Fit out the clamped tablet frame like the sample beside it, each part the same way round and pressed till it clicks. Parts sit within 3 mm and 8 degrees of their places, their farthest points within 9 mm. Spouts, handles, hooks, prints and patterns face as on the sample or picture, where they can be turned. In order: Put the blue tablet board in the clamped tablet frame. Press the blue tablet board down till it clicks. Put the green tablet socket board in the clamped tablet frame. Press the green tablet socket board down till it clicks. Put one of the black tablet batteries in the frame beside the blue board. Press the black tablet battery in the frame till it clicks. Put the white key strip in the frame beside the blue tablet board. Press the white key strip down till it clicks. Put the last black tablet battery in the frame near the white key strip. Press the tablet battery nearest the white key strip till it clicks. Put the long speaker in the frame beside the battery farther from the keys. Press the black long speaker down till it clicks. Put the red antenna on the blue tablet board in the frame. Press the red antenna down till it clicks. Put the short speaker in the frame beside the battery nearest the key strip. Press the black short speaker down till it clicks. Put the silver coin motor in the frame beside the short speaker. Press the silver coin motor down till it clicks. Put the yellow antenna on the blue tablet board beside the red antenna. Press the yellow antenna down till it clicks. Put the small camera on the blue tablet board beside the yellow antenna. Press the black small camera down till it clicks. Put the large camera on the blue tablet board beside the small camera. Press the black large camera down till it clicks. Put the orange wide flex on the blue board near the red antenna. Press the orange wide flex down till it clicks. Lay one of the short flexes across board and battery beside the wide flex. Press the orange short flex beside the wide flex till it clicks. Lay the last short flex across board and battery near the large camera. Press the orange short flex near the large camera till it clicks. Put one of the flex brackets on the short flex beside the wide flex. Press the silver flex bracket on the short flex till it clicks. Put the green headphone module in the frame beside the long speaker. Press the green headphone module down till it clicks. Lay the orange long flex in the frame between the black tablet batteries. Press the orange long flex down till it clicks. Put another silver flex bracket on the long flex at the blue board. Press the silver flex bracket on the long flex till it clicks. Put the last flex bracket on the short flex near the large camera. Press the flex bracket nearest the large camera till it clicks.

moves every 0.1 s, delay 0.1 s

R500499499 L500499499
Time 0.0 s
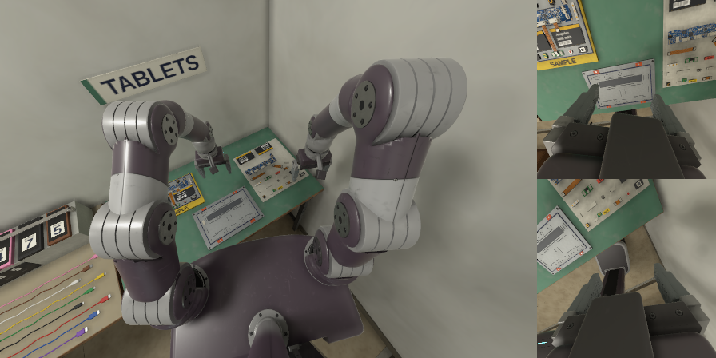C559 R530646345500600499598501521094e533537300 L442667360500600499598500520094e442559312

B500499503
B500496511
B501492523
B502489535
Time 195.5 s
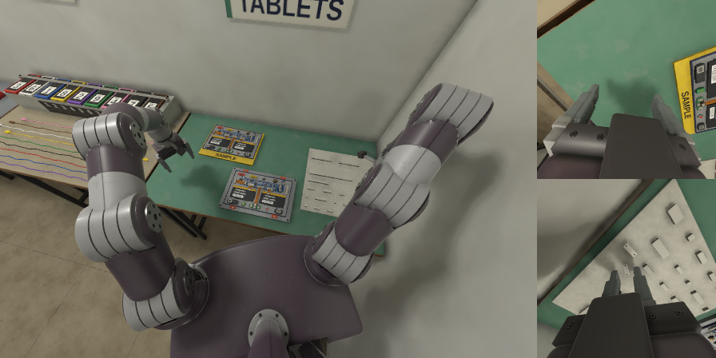C559 R593674345499600499429499429026e571557319 L404663370500600500575500566094e422567314

R500511499501500500500
R500506499
R499502499
hold
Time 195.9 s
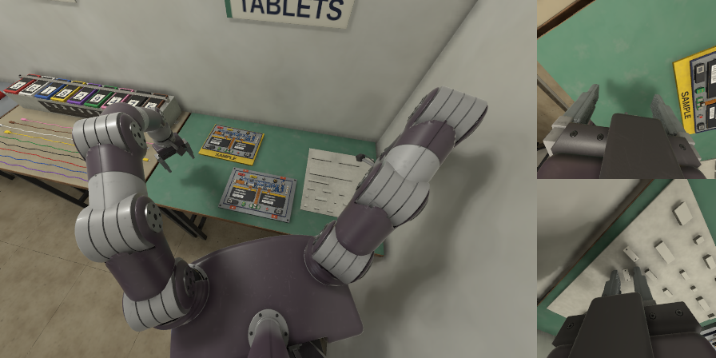C559 R593678345499600500429499429026e573560320 L404663370500600500575500566094e422567314

hold
R500499499500500500481
hold
hold
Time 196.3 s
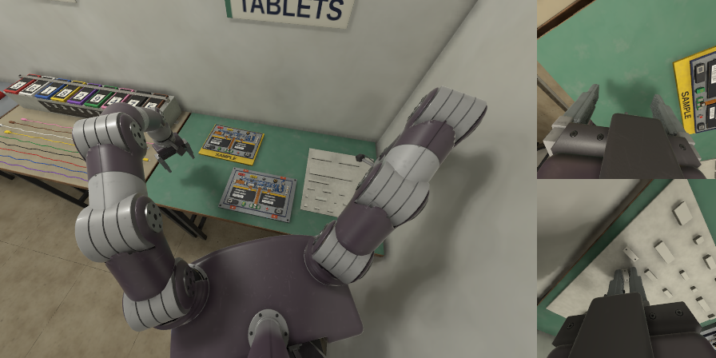C559 R593678345499600500429499429009e573560321 L404663370500600500575500566094e422567314

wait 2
R500499499500500500497
R500499499500500500497
R499499499500500500497
hold
R499498499
R500491500
R500484500
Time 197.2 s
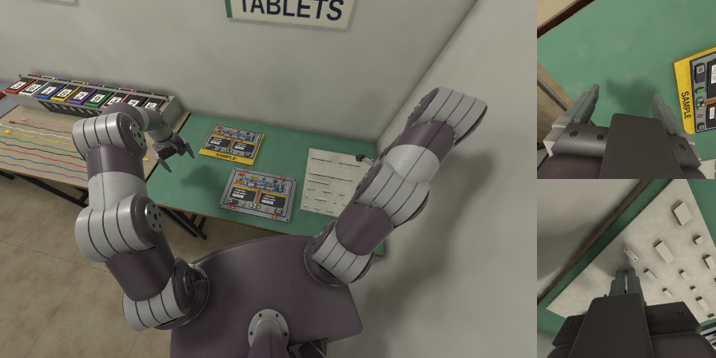C559 R593678345499600500429499429009e573560321 L404663370500600500575500566094e422567314

R496482499500499500500
R490483499
R481485499500497500500
R472488501500496500500
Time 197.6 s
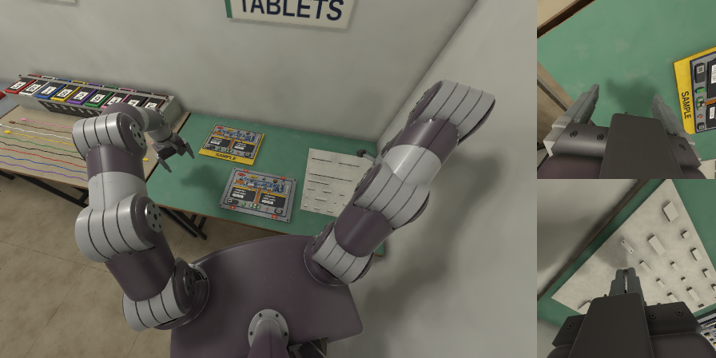C559 R590671346499600500430499428009e570555318 L404663370500600500575500566094e422567314

R462493501500495500500
R453496501500493500500
R444497501500492500500
R437498501500491501500
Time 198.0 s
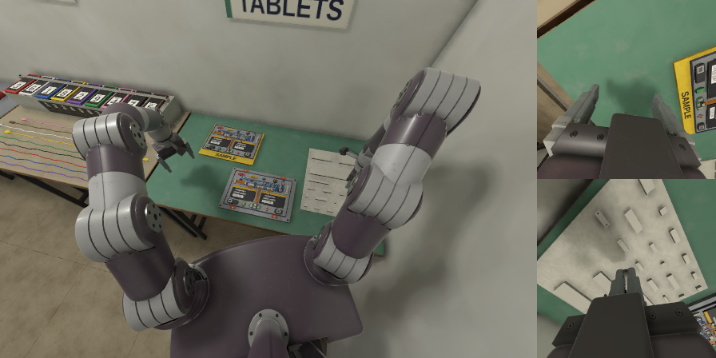C559 R573668346500600500437500422009e560550318 L404663370500600500575500566094e422567314

R434499502500491501500
R434500502500491501500
R434500502500490501500
R433499502500490502500
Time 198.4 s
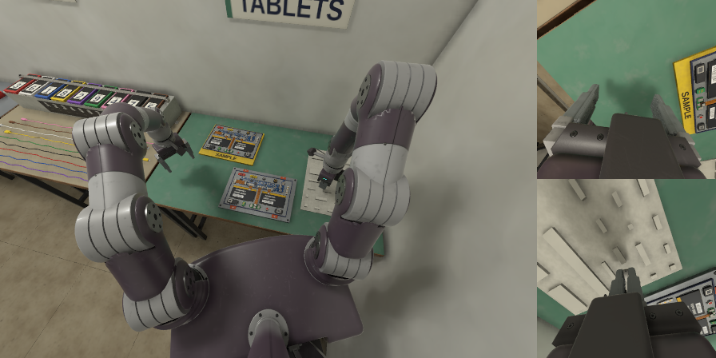C559 R547668347501600499448500415009e544548320 L404663370500600500575500566094e423567314

R433499501500490502500
R433500501500491502500
R434500502500491501500
R435500502500491501500
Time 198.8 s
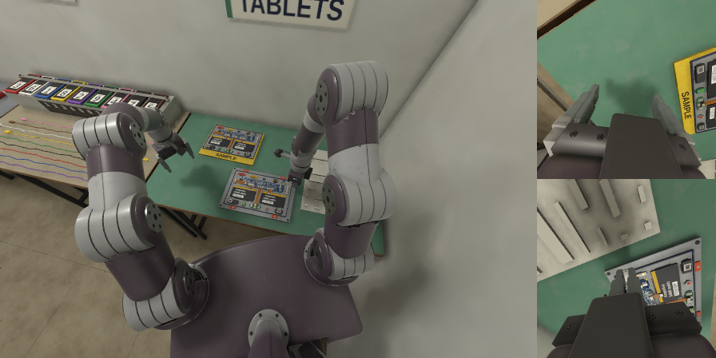C559 R519668348501600499460500408009e527548320 L404663370500600500575500566094e423567314

R440500502500491502500
R448500501500492502500
R458501501500494502500
R467503501500496501500
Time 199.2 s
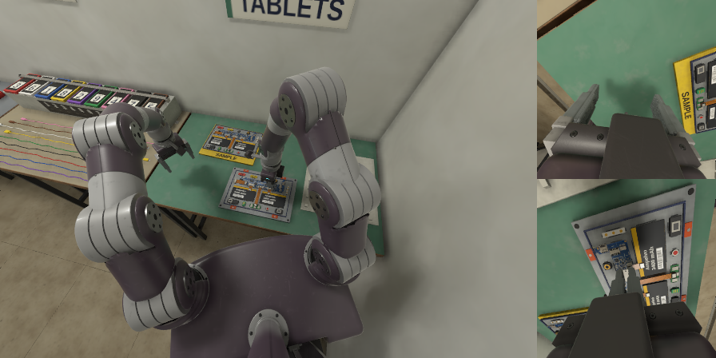C559 R496668349501600499472499404009e512551319 L404663370500600500575500566094e423567314

R477505500500497501500
R486506500
R494506500500499501500
R499505500
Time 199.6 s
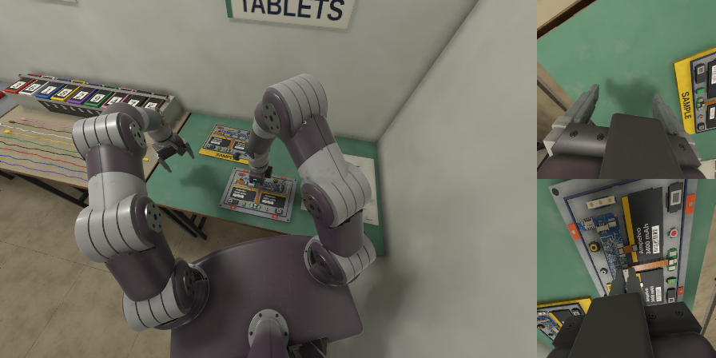C559 R487671350501600499475499403009e506554320 L404663370500600500575500566094e423567314

hold
hold
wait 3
R502499500
hold
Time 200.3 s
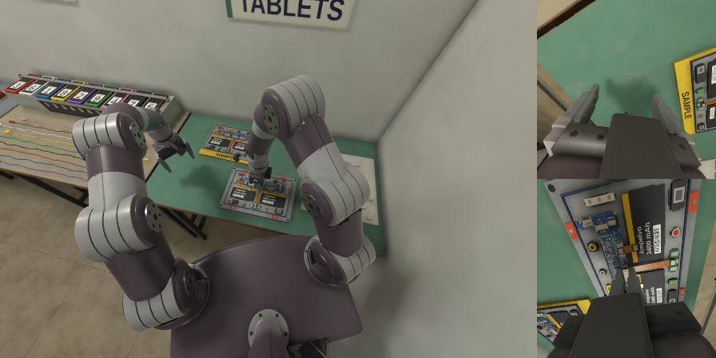C559 R487672350500600499475499403009e505555321 L404663370500600500575500566094e423567314

hold
hold
R501502499
R501504499
R501504499501499500500
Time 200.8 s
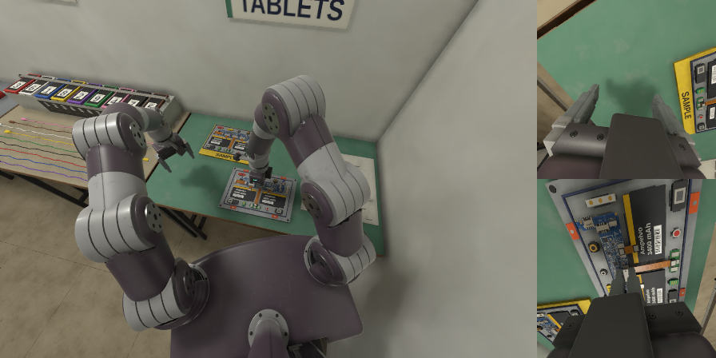C559 R487672350500600499475499403009e505555321 L404663370500600500575500566094e423567314

R501503499501499501505
hold
hold
hold
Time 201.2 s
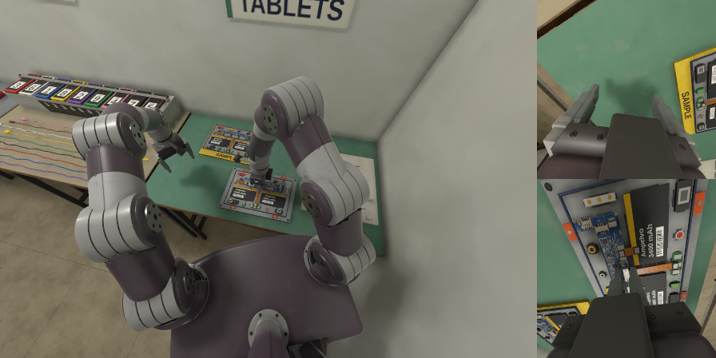C559 R487674350499600500476500403014e505556322 L404663370500600500575500566094e423567314

hold
R500498500
R500496500
R500496500
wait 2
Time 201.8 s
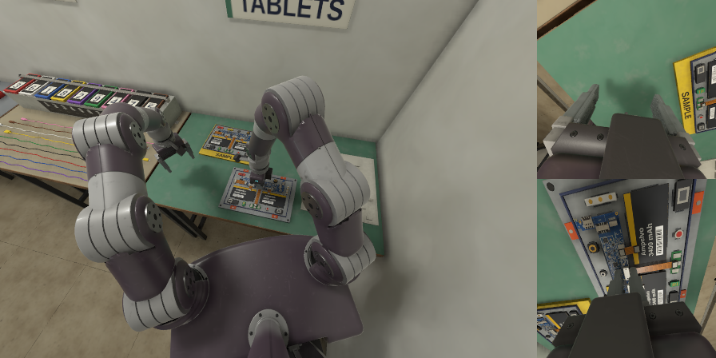C559 R487673350499600500476500403014e505555321 L404663370500600500575500566094e423567314

R500499499500500499486
hold
hold
R501499500
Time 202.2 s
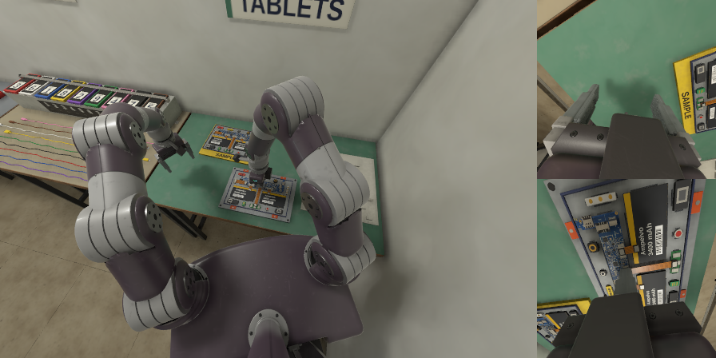C559 R487673350500600500476500403000e505555321 L404663370500600500575500566094e423567314

hold
R502503499
R502507497
R502509497
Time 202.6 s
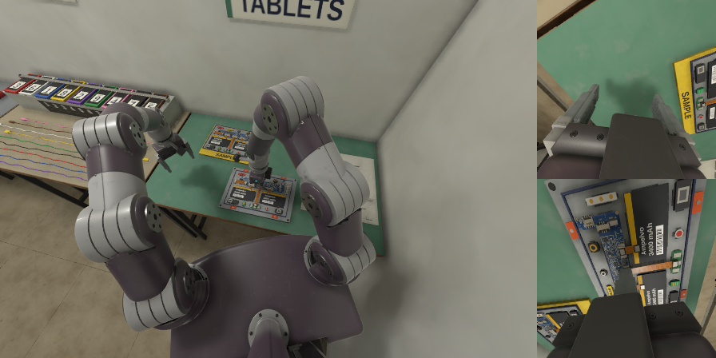C559 R487673350500600500476500403000e505556321 L404663370500600500575500566094e423567314

R503511496
R503512496
hold
hold
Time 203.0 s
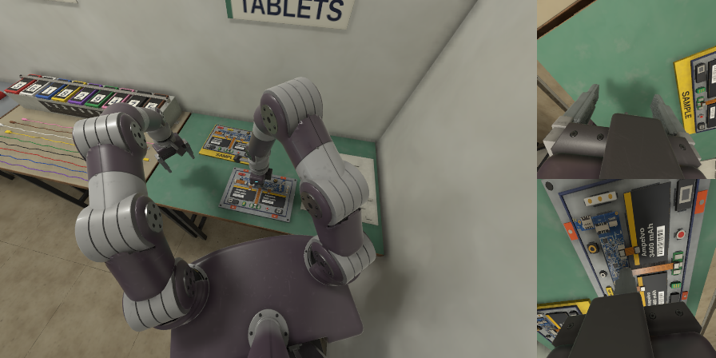C558 R487674351500600501476501403000e505556323 L404663370500600500575500566094e423567315

hold
R502507497
R502503498
R501497498
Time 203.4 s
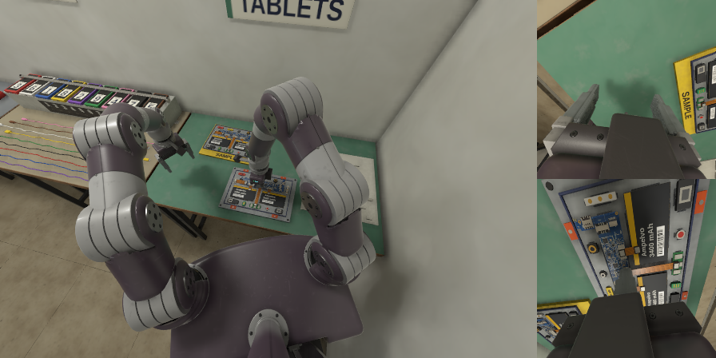C559 R487674351500600500476500403000e505556322 L404663370500600500575500566094e423567315

R501492498499500500526
R504489499
R509489498
R516491497500501499500
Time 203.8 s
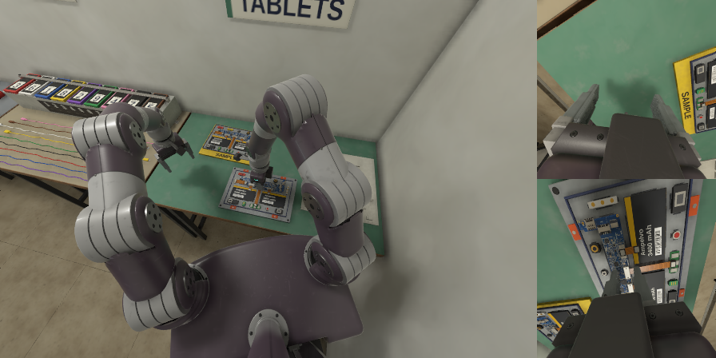C559 R488671350500600499476499403026e506554320 L404663370500600500575500566094e423567314

R524493496
R534495496500500498500
R542497494
R550499493499500497500
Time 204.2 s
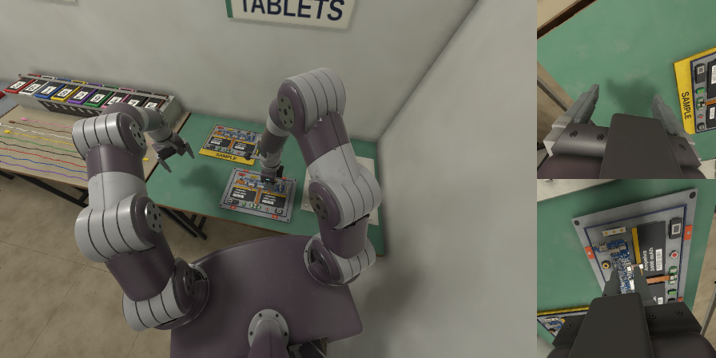C559 R500668348502600499476500403026e512551319 L404663370500600500575500566094e423567314

R558499492499500496500
R561499491499500496500
R562499491499500496500
R564500491499500496500
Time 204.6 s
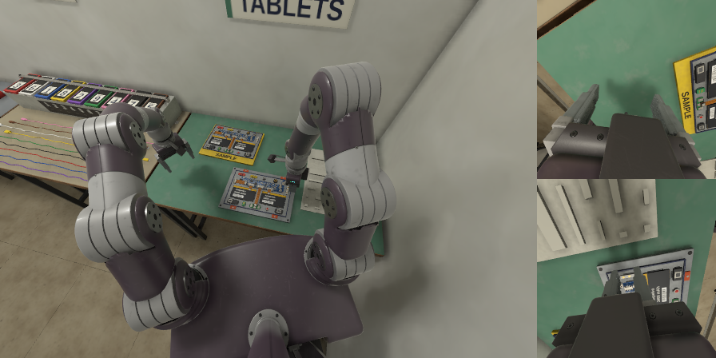C559 R523668345505600498476499403026e524548319 L404663370500600500575500566094e423567314

R564500491499500495500e534498503
R563499492499500495500
R563499492499500495500
R564499492499500495500
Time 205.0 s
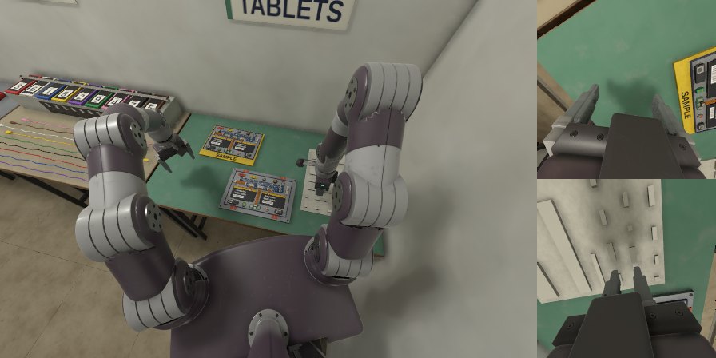C559 R550669342510599496476499403026e539548319 L404664370500600500575500566094e423568314

R564498492500500495500
R563498491500500495500
R561499491499500496500
R554499493499500496500
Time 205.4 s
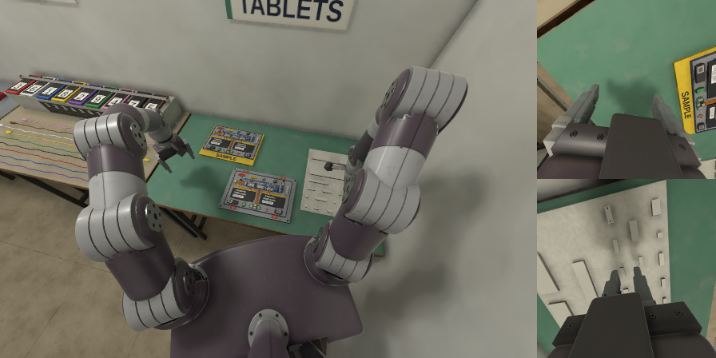C559 R576669338515599496475500403026e553549317 L404664370500600500575500566094e422568314

R547499494499500496500
R538500496499500496500
R530501497
R520502497500500498500
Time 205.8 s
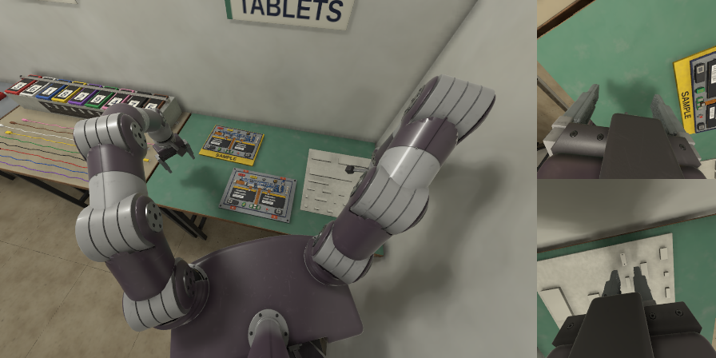C559 R594670336518598494475499403026e564551315 L404664370500600500575500566094e422568314

R512503498
R506504499
R501504499
hold
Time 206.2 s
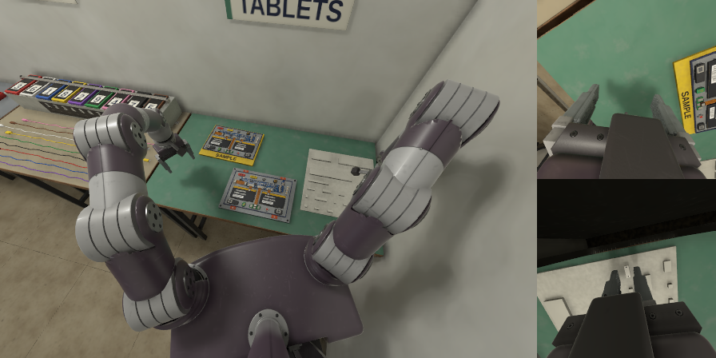C559 R599672335519598494475499403026e568553315 L404664370500600500575500566094e422568314

hold
R500499500
hold
R500500499
R499506499500500499500
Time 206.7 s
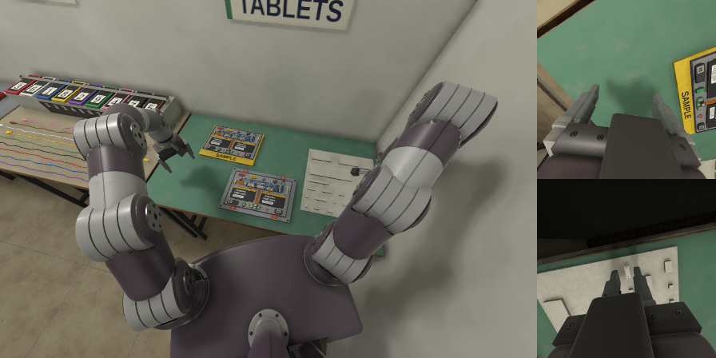C559 R599672336520598494475499403026e568554315 L404664370500600500575500566094e422568314

R498513499
R498512499
R499506499
hold
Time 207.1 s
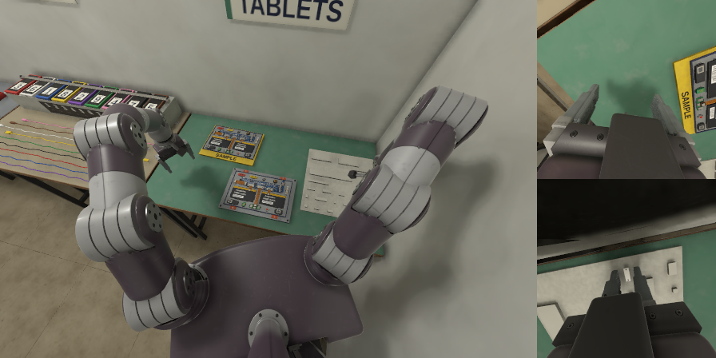C559 R598677336521598494475499403026e569557317 L404664370500600500575500566094e422568314

hold
hold
R500500499500500500481
hold
hold
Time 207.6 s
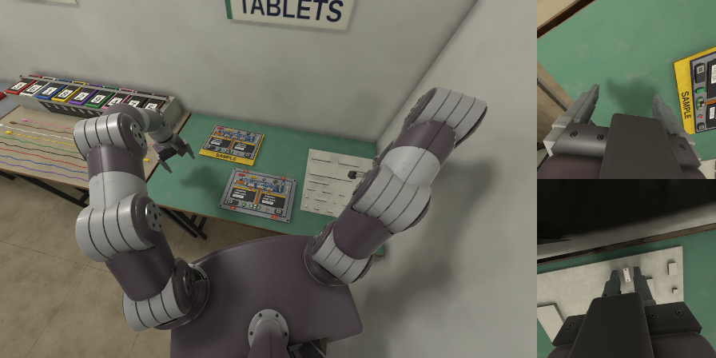C559 R598677336521598494475499403026e569558317 L404664370500600500575500566094e422568314

hold
hold
R499499499501500500497
R499499499501500500497
R500499499500500500497
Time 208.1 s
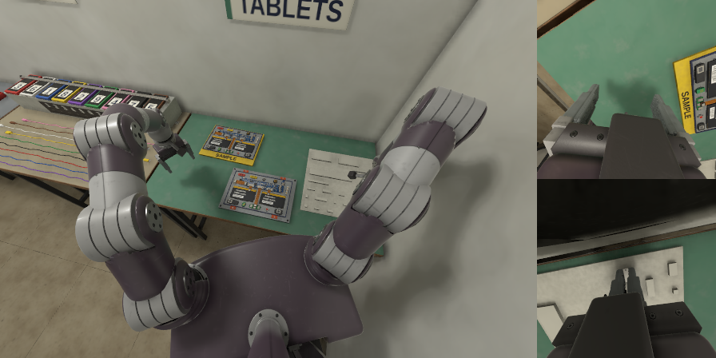C559 R598677336521598495475500403009e569558317 L404664370500600500575500566094e422568314

hold
hold
R499494500
R499489500
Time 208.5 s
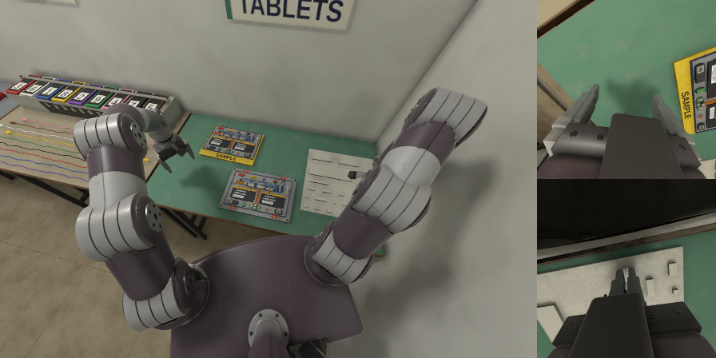C559 R598677336520598494475500403009e569558317 L404664370500600500575500566094e422568314

R496486499
R491486499
R483486501
R474489502
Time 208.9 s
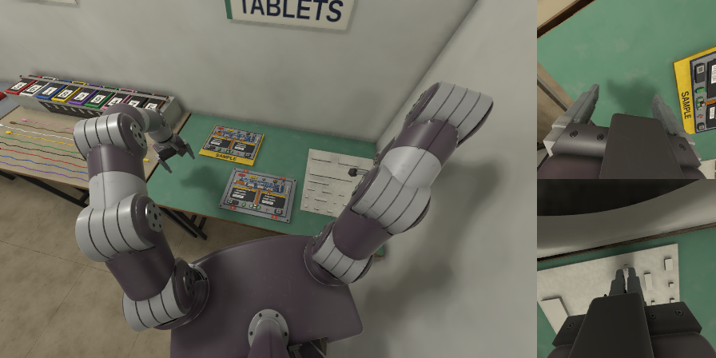C559 R596672336520598495475500403009e566554316 L404664370500600500575500566094e422568314

R464493503
R455496504
R447498505
R440499505
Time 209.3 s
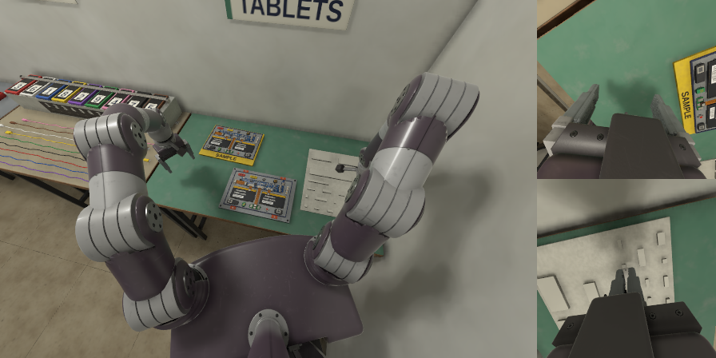C559 R582669338521598494475500403009e556550315 L404664370500600500575500566094e422568314

R437500506
R436500506
R437500506
R437501505
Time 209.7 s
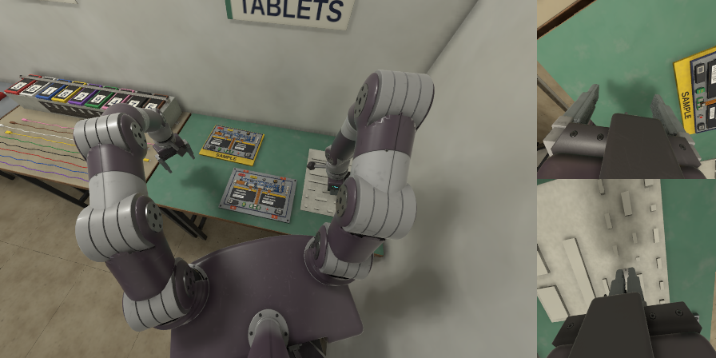C559 R557669341522597495476500403009e541549317 L404664370500600500575500566094e423568314

R437501505
R437501506
R437500506
R439500506
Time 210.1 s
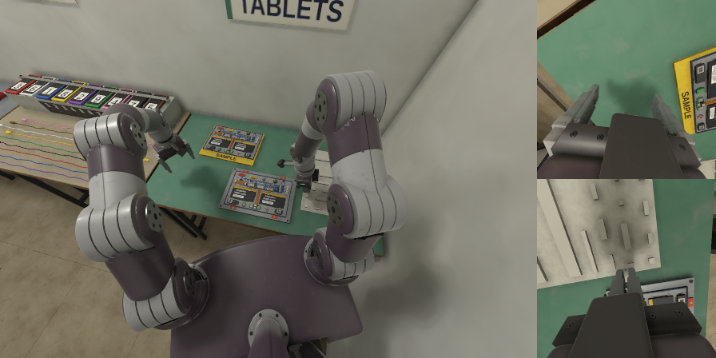C559 R531669344522597495476500403009e524551318 L404664370500600500575500566094e423568314

R444501506
R451501505
R460502503
R468503503500500501500
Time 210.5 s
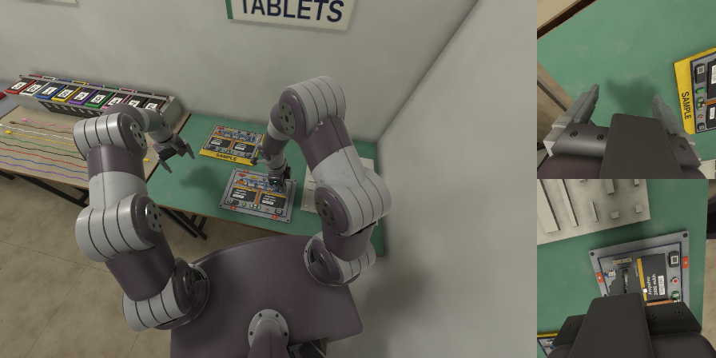C559 R508669346522597495476500403009e511554318 L404664370500600500575500566094e423568314

R479504502
R487505501
R495505500
R499505500
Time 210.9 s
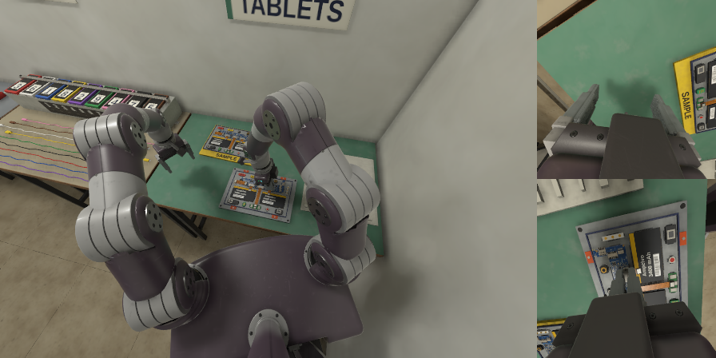C559 R498671347522598494476500403009e505557319 L404664370500600500575500566094e423568314

hold
hold
hold
R501502500
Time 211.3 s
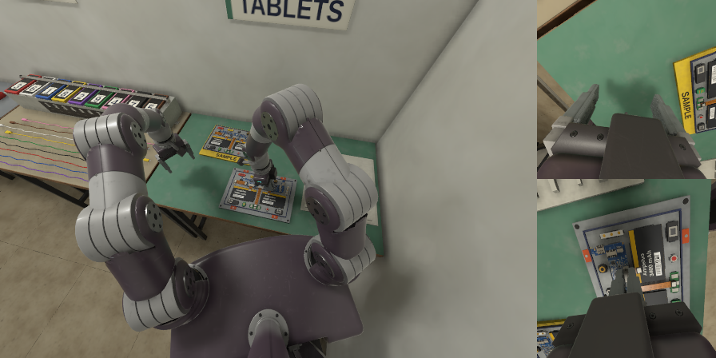C559 R497672348521598494476500403009e505558320 L404664370500600500575500566094e423568314

R501505500
R501505500
R501503500500500500505
R501501499
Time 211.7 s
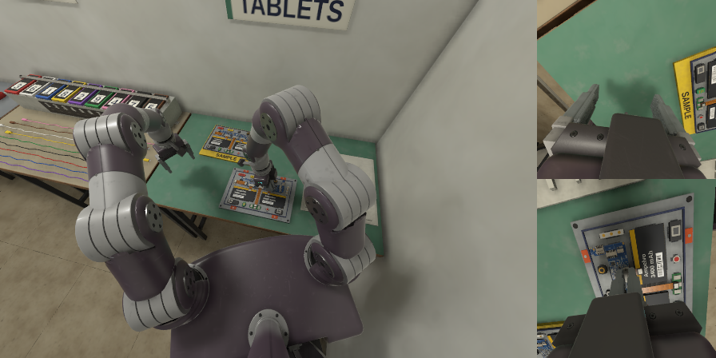C559 R497674348521598494476500403009e504559320 L404664370500600500575500566094e423568314

hold
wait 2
R500496499
R500494499501500502500
R500496499503500512500e513488500 Le500502501
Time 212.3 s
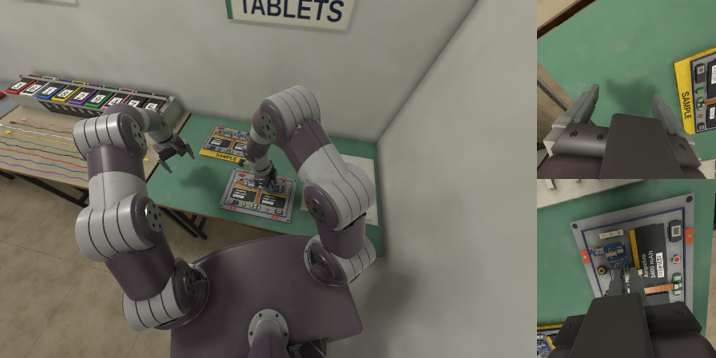C559 R497674348521598494476500403014e504559320 L404664370500600500575500566094e423568314

R500499499504500520486
R502500501504500516500
R502499501
hold
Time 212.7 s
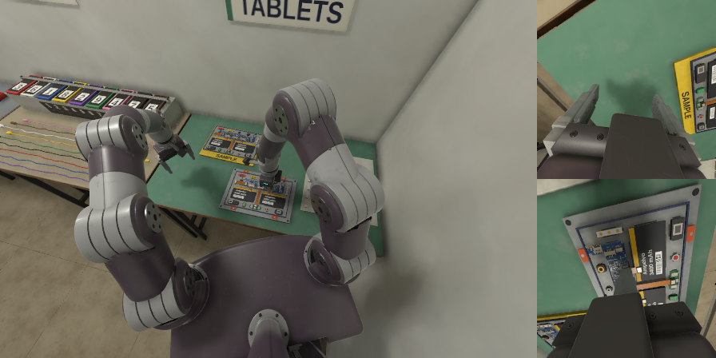C559 R497674348501600499476500403000e510556320 L404665370500600500575500566094e423569314

R500500499
R501503499
R502507498
R502509498
